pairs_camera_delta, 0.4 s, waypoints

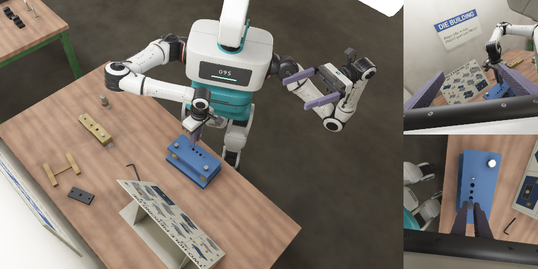R -29 21 1302, -11 57 81, -65 58 -49, 14. L 320 -139 1058, -93 34 -12, -33 -67 66, 128. Base. Camera 1283, 7 -54 -84

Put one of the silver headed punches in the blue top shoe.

R: position x=-2 y=+14 z=+18 rotation rx=+0.1 ry=-0.1 rz=+0.0 grip=-14 | L: position x=+0 y=+0 z=+0 | base forward=+0 left=+0 turn_left=+0.0
